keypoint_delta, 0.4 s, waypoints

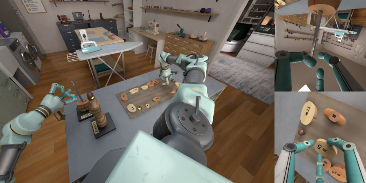R 261 526 720, 32 93 16, -83 36 -42, 44, tips 0 -28 145, 28 13 146, -29 14 146. L -380 377 419, 16 14 98, -74 68 2, 9, tips 0 0 147, 17 -9 108, -16 -10 108. Base. Head -59 42. Camera 597, 0 67 74, 100 0 0

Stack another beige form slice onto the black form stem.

R362435437488506494513495505t500500500i494499499m505499499 L500500500496504501503497500t500500500i500500500m500500500 B500500500
